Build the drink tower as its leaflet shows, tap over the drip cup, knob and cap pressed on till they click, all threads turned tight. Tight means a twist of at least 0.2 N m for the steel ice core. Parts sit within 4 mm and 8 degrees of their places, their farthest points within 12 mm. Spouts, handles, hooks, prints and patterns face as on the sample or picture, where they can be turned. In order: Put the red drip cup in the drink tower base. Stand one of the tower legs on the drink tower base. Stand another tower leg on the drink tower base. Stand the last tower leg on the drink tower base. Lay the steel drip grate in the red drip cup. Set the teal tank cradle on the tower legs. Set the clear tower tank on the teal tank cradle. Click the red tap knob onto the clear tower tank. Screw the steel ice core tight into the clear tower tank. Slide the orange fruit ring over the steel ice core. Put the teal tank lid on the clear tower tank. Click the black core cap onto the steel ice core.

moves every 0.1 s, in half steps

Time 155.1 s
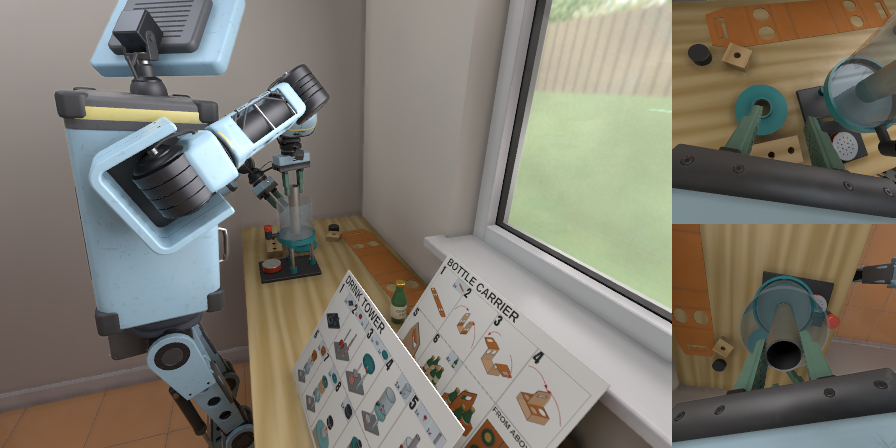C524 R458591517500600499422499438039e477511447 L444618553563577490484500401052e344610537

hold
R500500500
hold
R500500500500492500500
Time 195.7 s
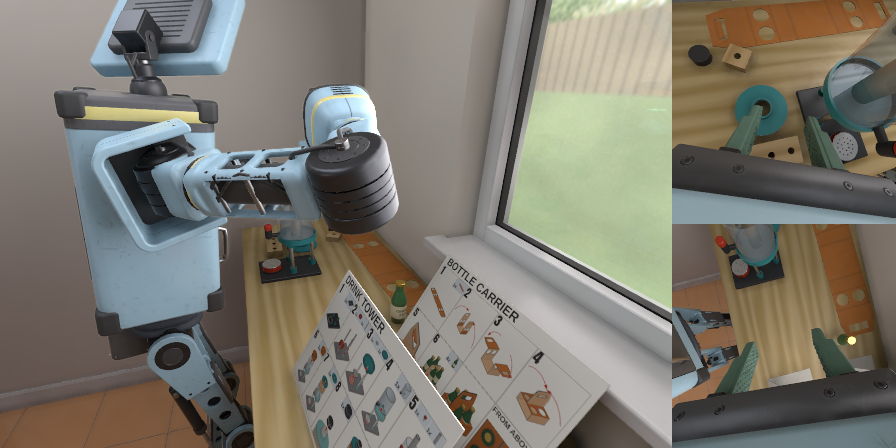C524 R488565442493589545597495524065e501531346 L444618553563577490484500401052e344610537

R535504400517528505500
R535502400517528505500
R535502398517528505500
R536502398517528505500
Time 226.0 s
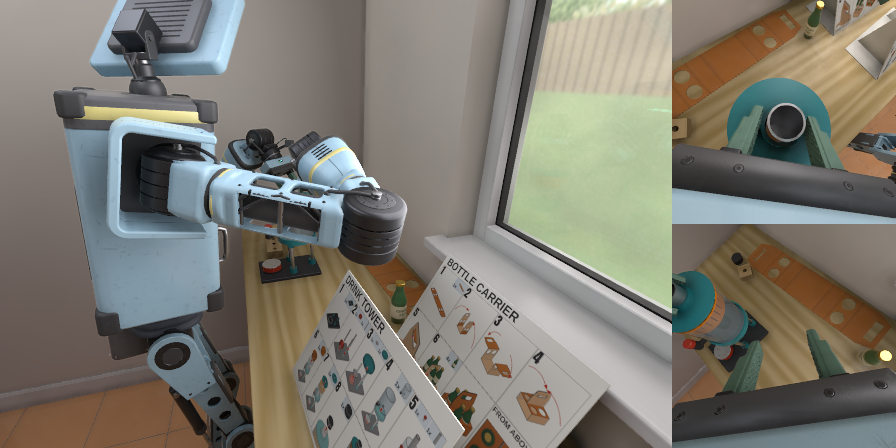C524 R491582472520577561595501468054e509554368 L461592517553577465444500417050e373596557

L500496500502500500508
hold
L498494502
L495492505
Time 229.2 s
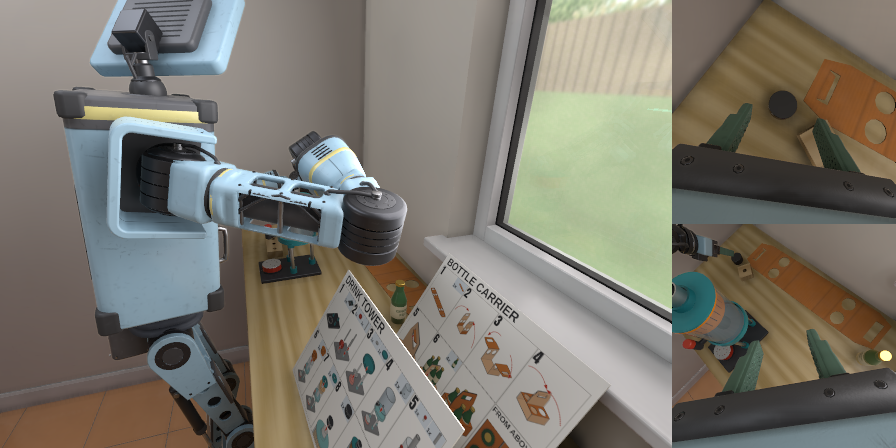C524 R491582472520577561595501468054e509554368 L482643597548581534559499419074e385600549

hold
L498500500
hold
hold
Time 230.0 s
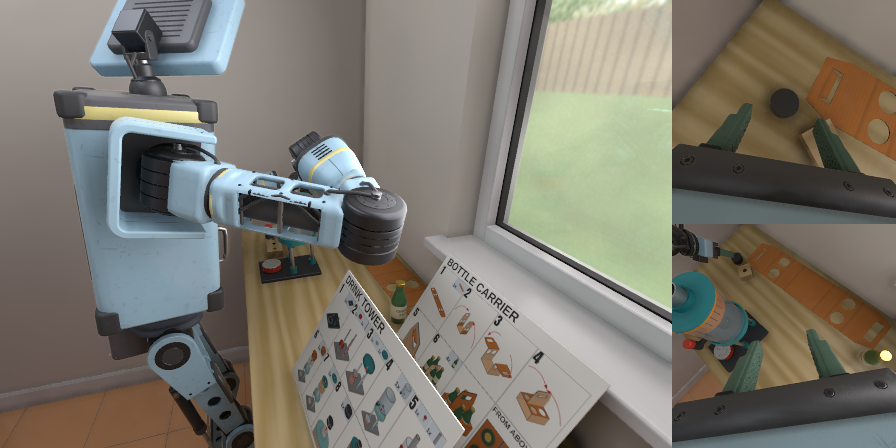C524 R491582472520577561595501468054e509554368 L481644597548581534559499419074e384601549

hold
L502506502
L507512505
L514522508
L520530509502500502500
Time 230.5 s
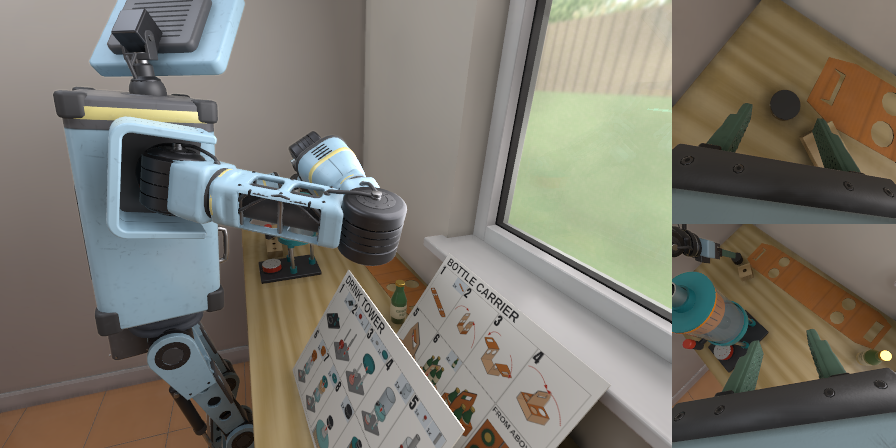C524 R491582472520577561595501468054e509554368 L483647598548581534559499419074e386601548

L524542512e536488498
L527548515e542480498
L523544516e544482494
L520536511e540482495
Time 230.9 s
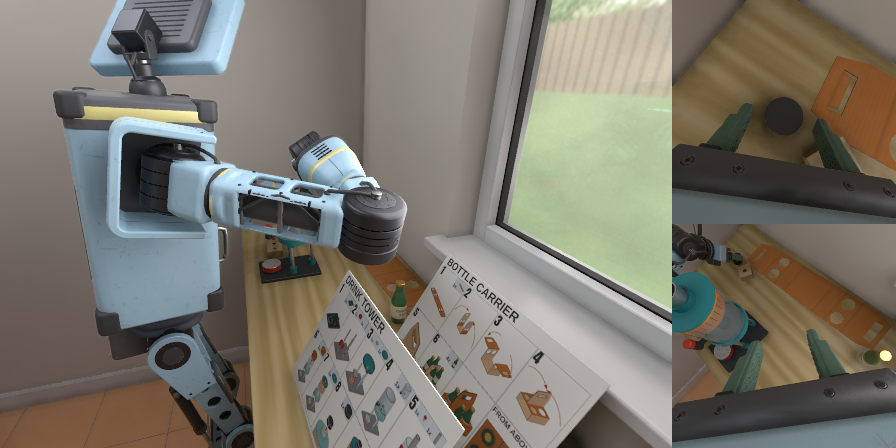C524 R491582472520577561595501468054e509554368 L488656601548581535559500419074e395597547

L513526506e528484499
L507514507e519488503
hold
hold
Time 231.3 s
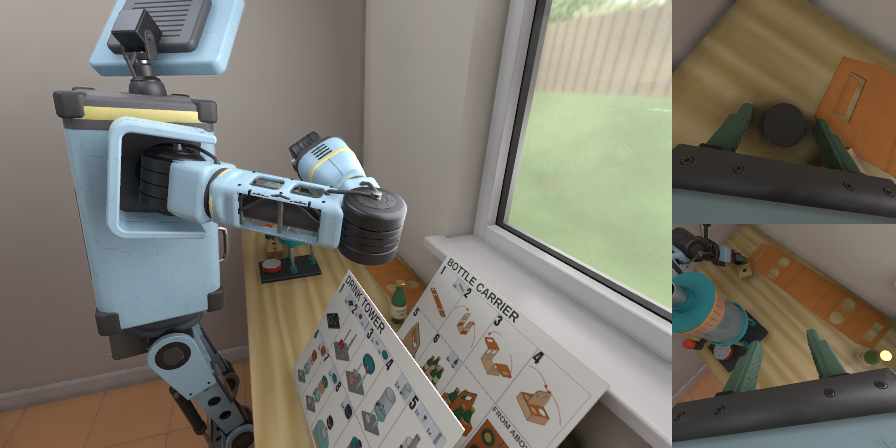C524 R491582472520577561595501468054e509554368 L490660602548581535559501419074e400595547

hold
L500500500500500502460
L500502500500500502460
L500500500500500500460
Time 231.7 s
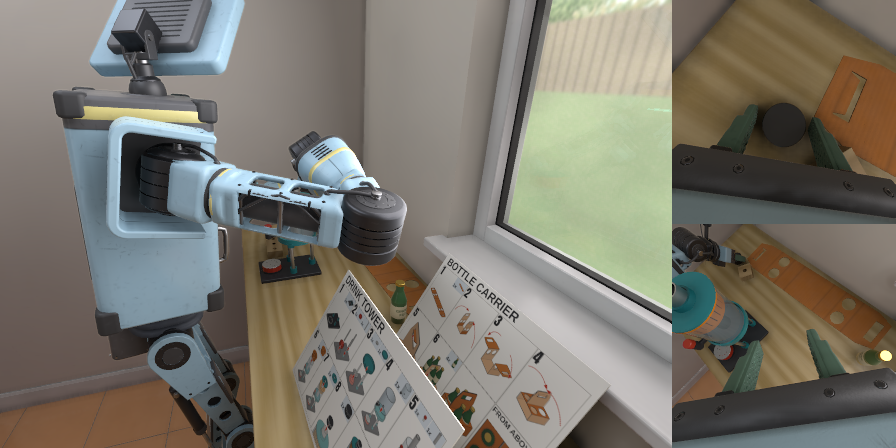C524 R491582472520577561595501468054e509554368 L490660602547581535559501419054e400594547

L500500500500500500460
L500500500500500500490
L500500500500500500490
L500500500500500500490
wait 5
Re511510506 L495510497498500500500e488520510
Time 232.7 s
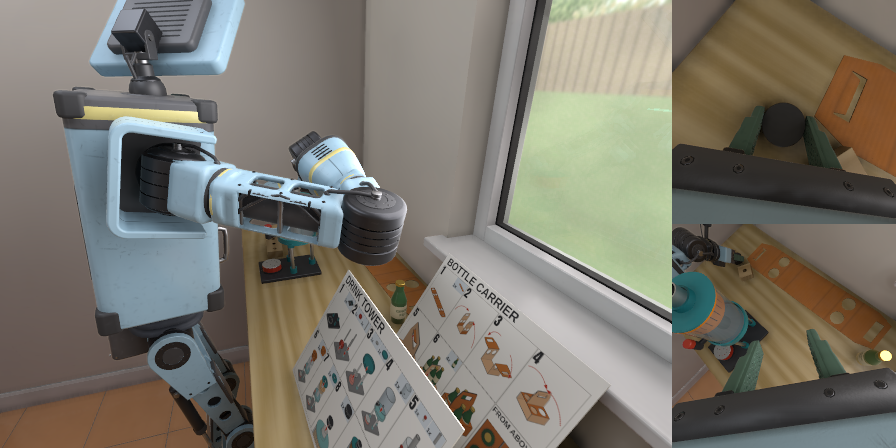C524 R491582472520577561595501468054e509554368 L490660602547581535559501419047e400594547

L495502497e484520513
L495484497498502502500e480512514
L497462496498504502500
L496436491500508500500
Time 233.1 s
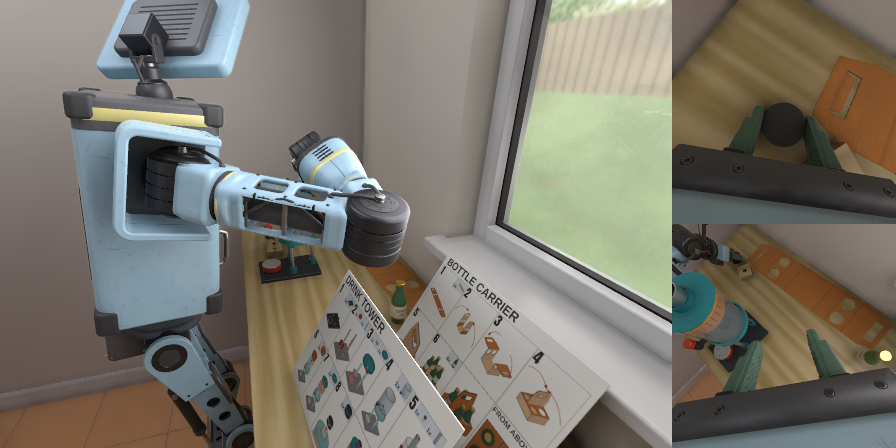C524 R491582472520577561595501468054e510556369 L490656602547582534558501418047e396597550

L491422483500514500500
L488412476500520500500
L486404468500526500500
L483400462500530500500
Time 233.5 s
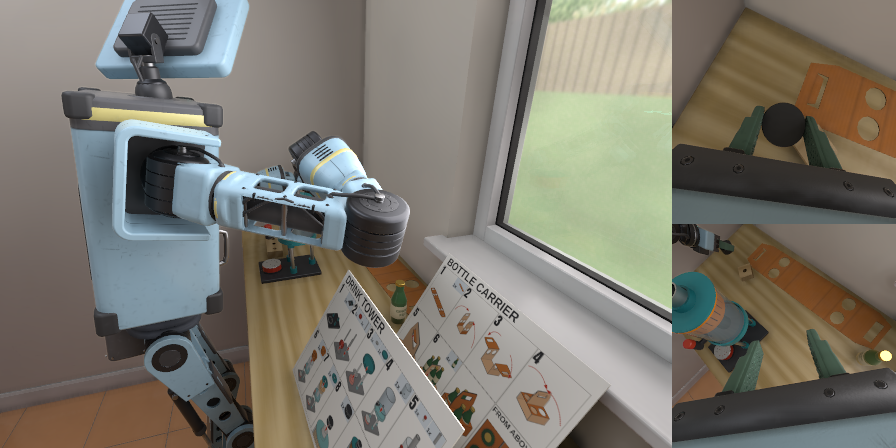C524 R491582472520577561595501468054e510556369 L487638596551581527546501411047e386594556

R500500500 L483398462500532500500
L483398460498532500500
L482400458498532500500
L480404455500532500500
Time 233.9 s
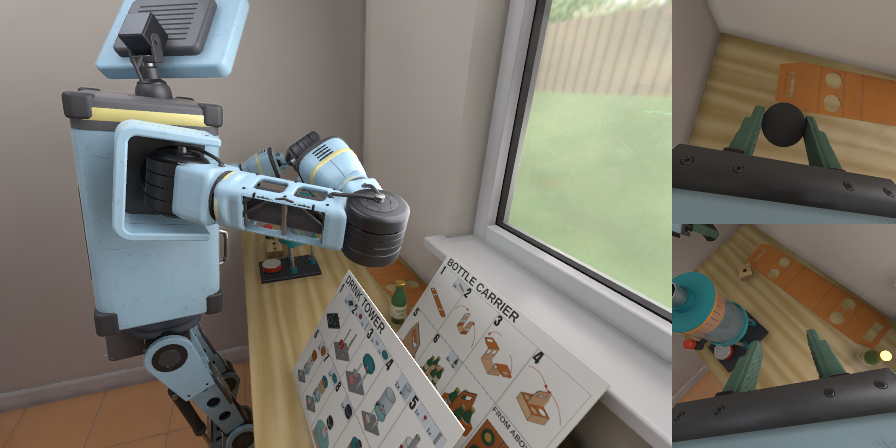C524 R491582472520577561595501468054e510556369 L483616588556581515524501403047e380588563

L474410448500532500500
L471422438500534500500e478480514
L465436429498534500500
L458452416498532500500
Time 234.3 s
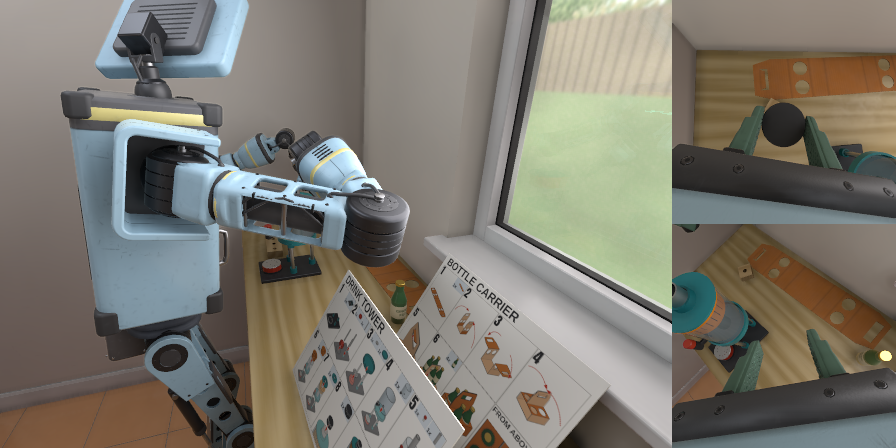C524 R491582472520577561595501468054e510555369 L477599574558581501500501400047e374583567

L453464407500532500500
L450470403500532500500
L448470402498532500500
L448470402498534500500
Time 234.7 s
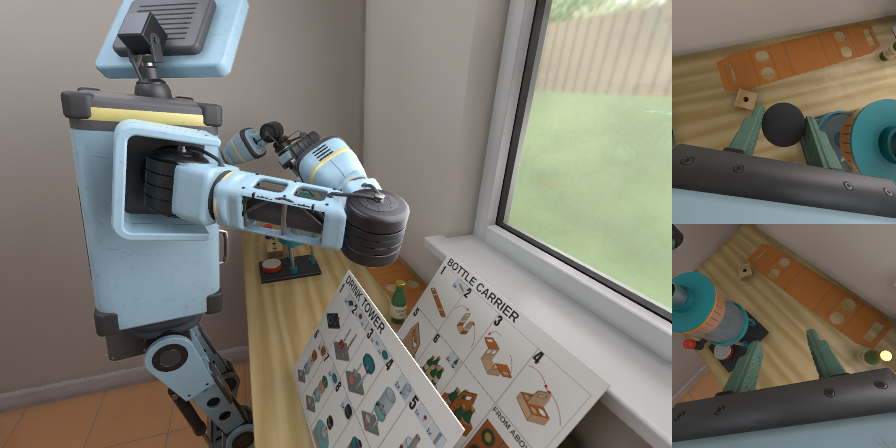C524 R491582472520577561595501468054e510556369 L466591554557581487477501403047e367581568

L448472402500534500500
L450472405500532500500
L453470409498530500500
L460472424498526500500
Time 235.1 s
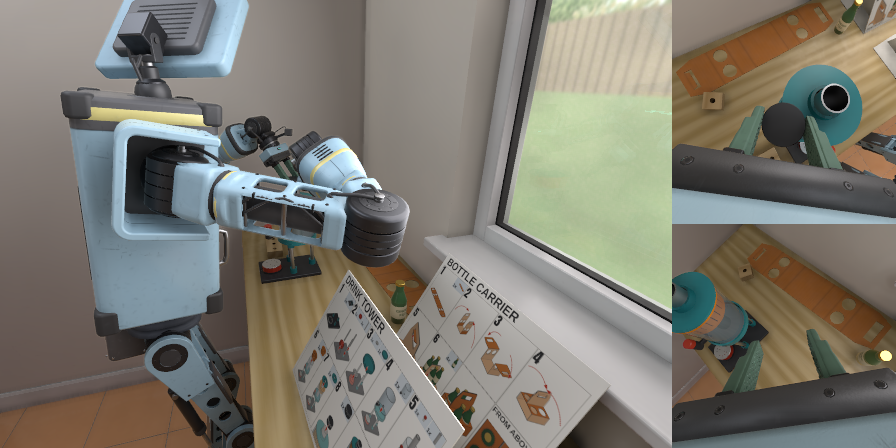C524 R491582472520577561595501468054e510556369 L456585533552581475454501411047e365580569

L469478441498520500500
L480484459498514500500
L488488476500508500500e512504498
L494494489500504500500
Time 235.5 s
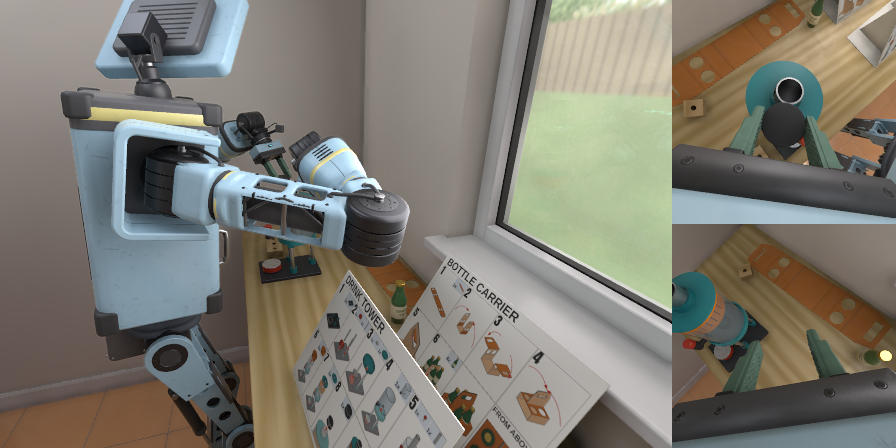C524 R491582472520577561595501468054e510556369 L450581524549581469445501417047e366579569

hold
hold
hold
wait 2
L502496502
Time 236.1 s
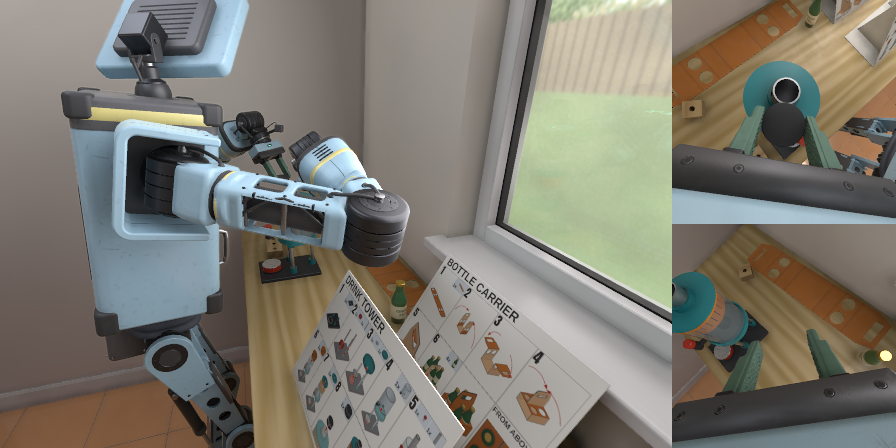C524 R491582472520577561595501468054e510556369 L450581523549581468444501417047e367580569

L502492502
L504490499
L504492499
hold
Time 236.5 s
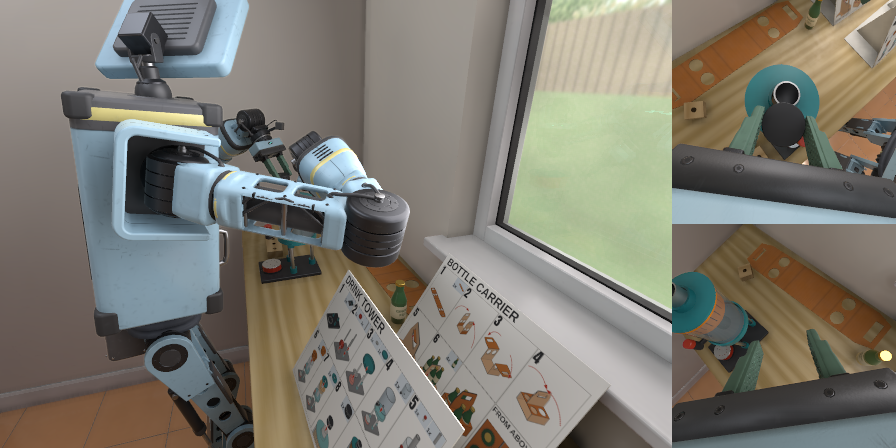C524 R491582472520577561595501468054e510556369 L451579523549581468444501417047e368579570

hold
hold
L507502495
L518504487
L533508478
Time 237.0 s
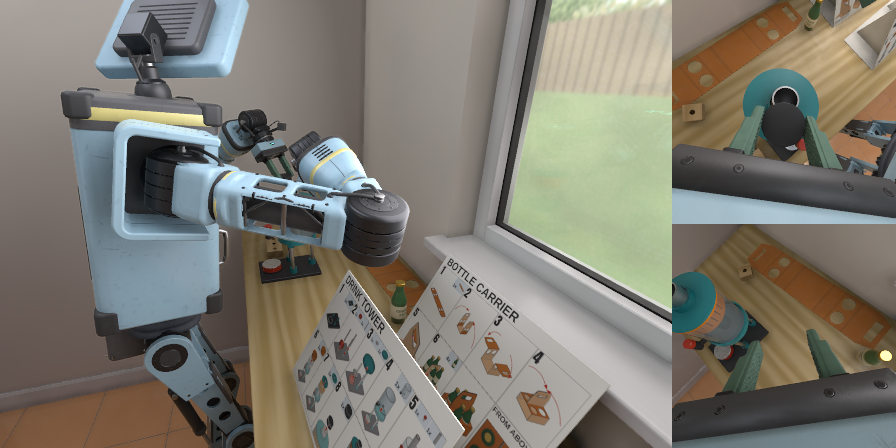C524 R491582472520577561595501468054e510556369 L454580522549581468444501417047e371580569

L542512472500500498500
L536512475
L523506484
L511502492
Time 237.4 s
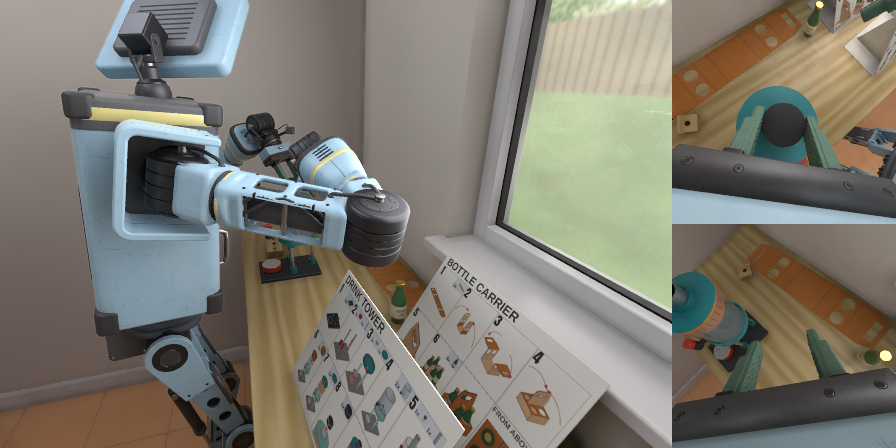C524 R491582472520577561595501468054e510556369 L460582517549581468444501417047e379582566

hold
hold
hold
L500506500
L500510500
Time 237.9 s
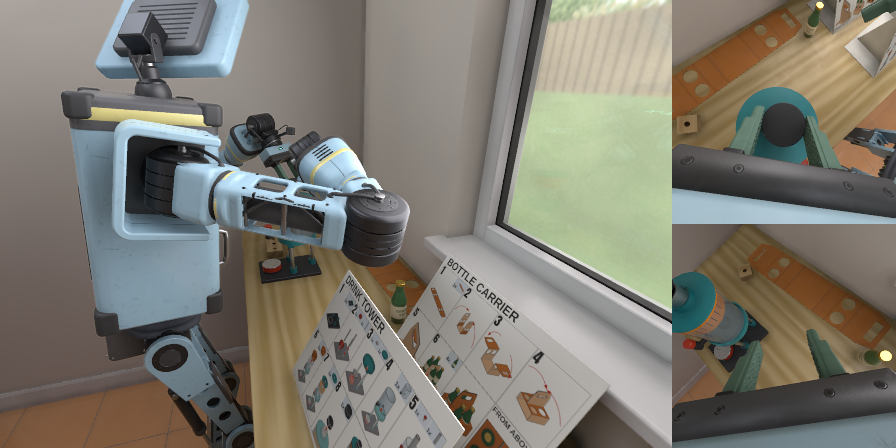C524 R491582472520577561595501468054e510556369 L461583517549581468444501417047e380583566

L498512500
L498512500
L500512498
L500512498
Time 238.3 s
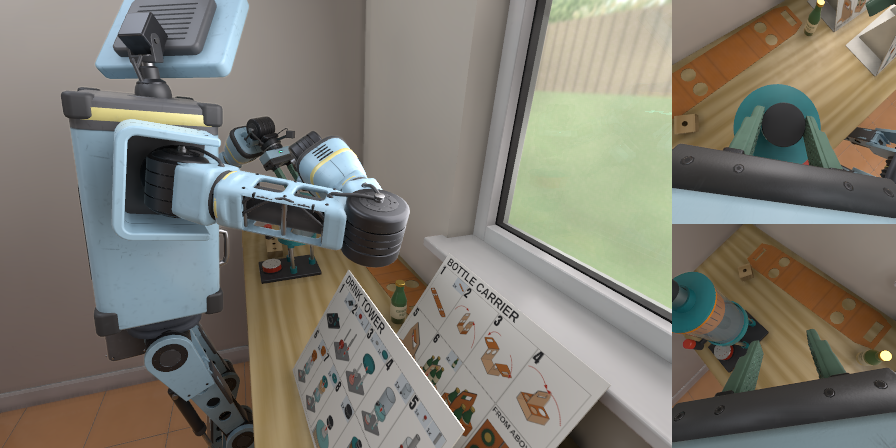C524 R491582472520577561595501468054e510556369 L460585517549581468444501417047e378584566

L500512500
L500512500
L500510500
L500510500
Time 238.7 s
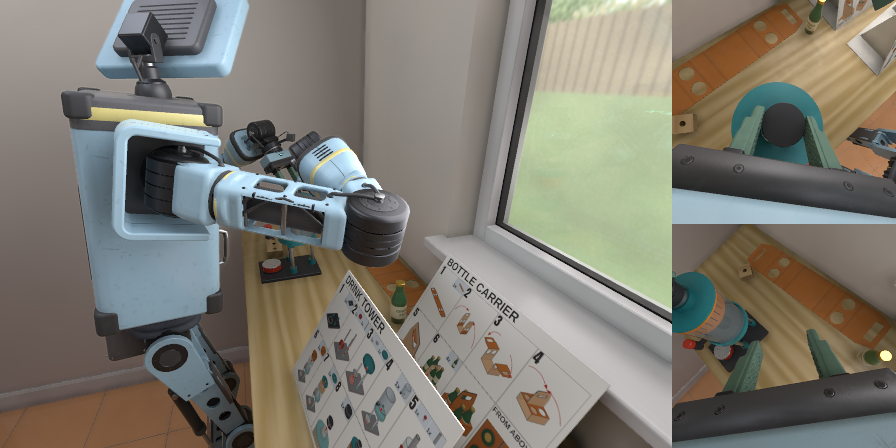C524 R491582472520577561595501468054e510556369 L460588517549581468444501417047e377585565

L498512500
L498512500
L500500500500500500500
hold
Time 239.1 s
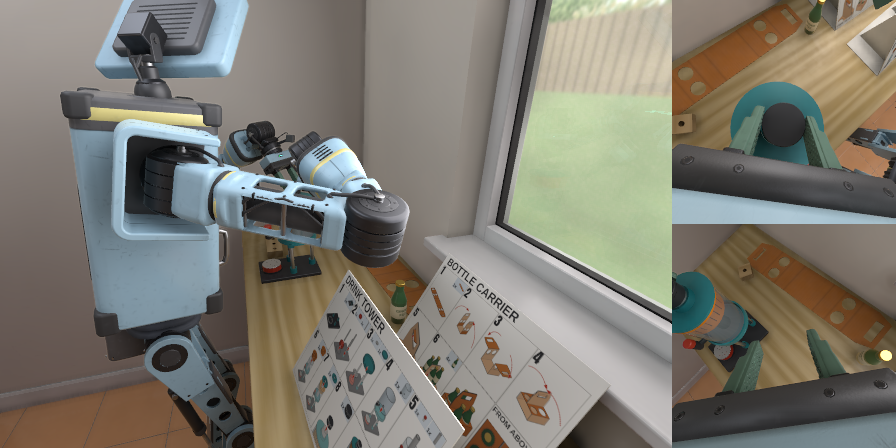C524 R491582472520577561595501468054e510556369 L460588517549581468444501417047e376585565

hold
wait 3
L500498502502500500500
hold
hold
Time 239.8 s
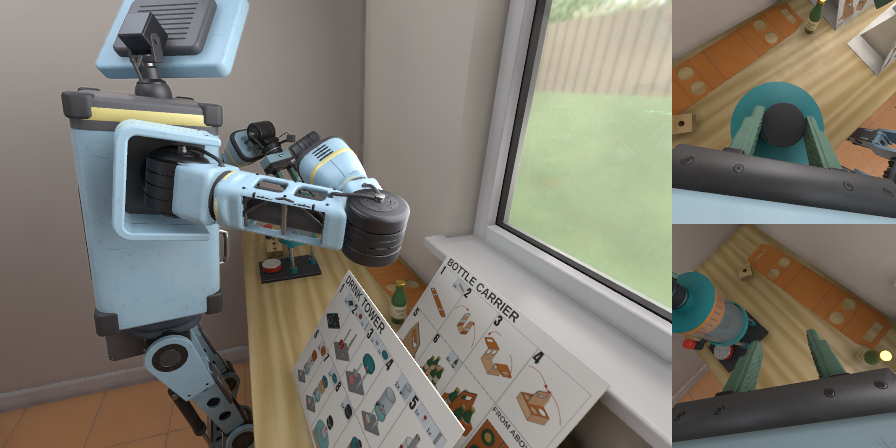C524 R491582472520577561595501468054e510556369 L460588517549581468444501417047e376585565

hold
hold
L500498500502500500527
R500500500
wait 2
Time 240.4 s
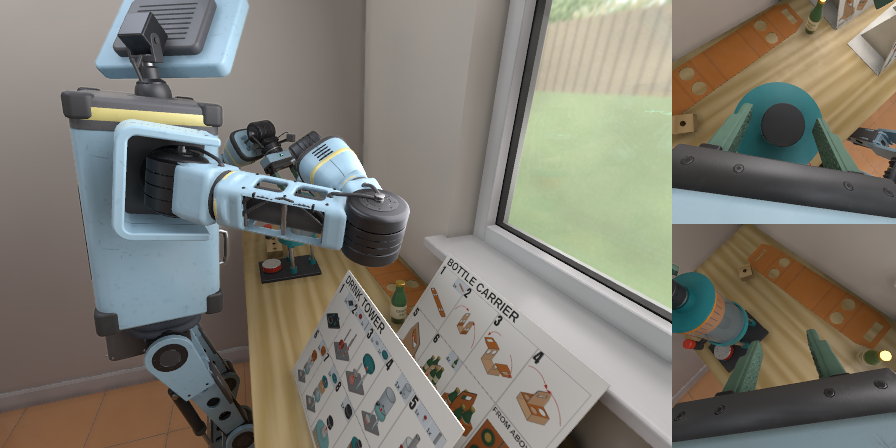C524 R491582472520577561595501468054e510556369 L460588517549581468444501417074e377585565

hold
hold
L498496502
L495492505
L489482508
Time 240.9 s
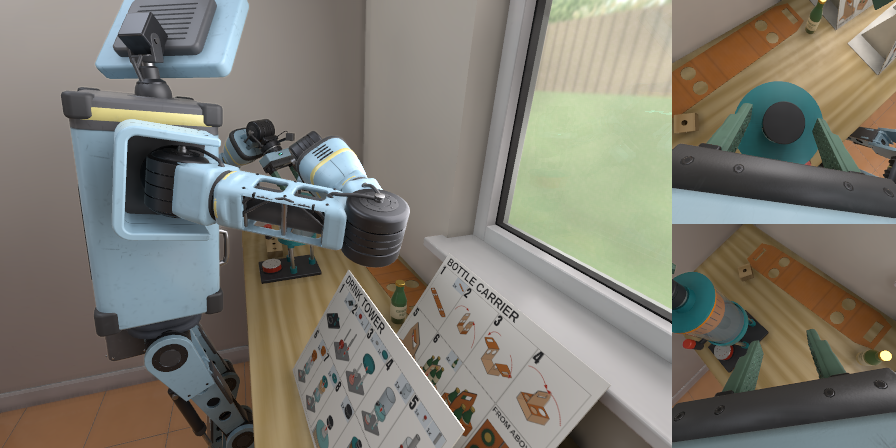C524 R491582472520577561595501468054e510556369 L460587518549581468444501417074e376584566

L482472511
L475460517
L469450520
L465444522
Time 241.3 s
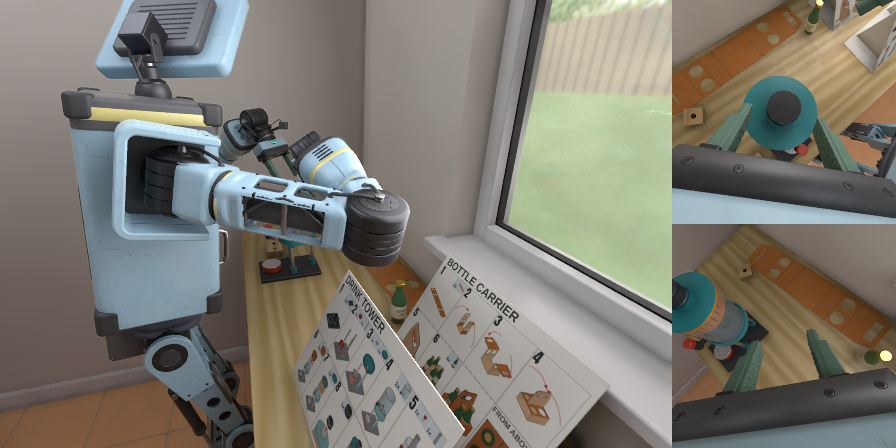C524 R491582472520577561595501468054e510556369 L454577521549581468444501417074e374579569

L463444523
L467448522
L473454517
L480466514
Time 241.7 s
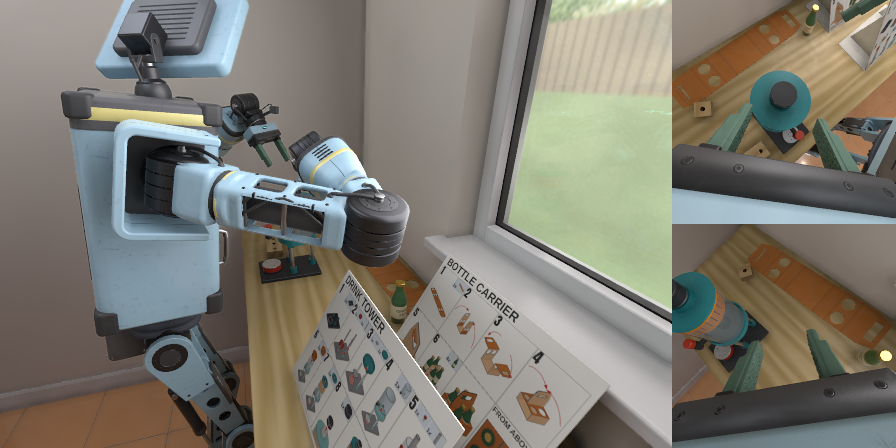C524 R491582472520577561595501468054e510556369 L447566526550581468445502417074e370572572

L487480508
L495490505
L498496502
hold
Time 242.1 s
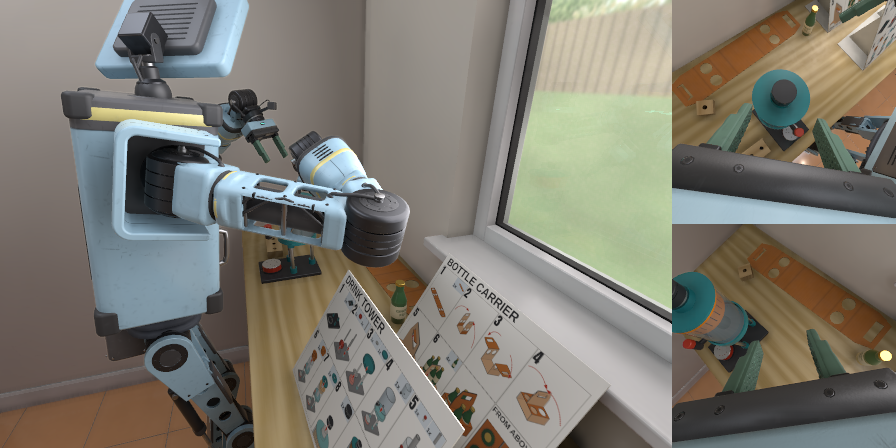C524 R491582472520577561595501468054e510556369 L446564527549581468444501417074e369571573

hold
hold
hold
hold
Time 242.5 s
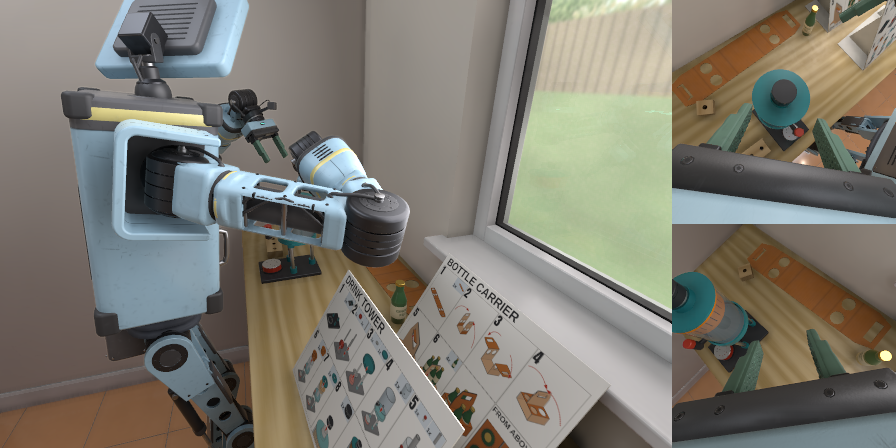C524 R491582472520577561595501468054e510556369 L446564527549581468444501417074e369571573

hold
hold
